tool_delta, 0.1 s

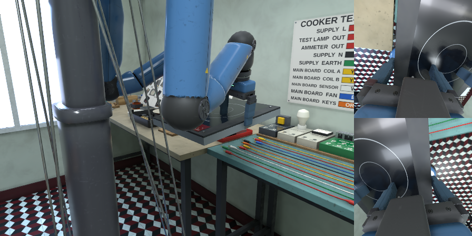R 185 188 774, 0 98 19, 57 16 -81, 94. L 74 188 939, 18 98 -7, 54 -16 -82, 94. Base. Camera 412, 0 24 97, 100 2 0

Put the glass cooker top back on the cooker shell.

R501488499502501499499 L501512499498501500500 B501509500
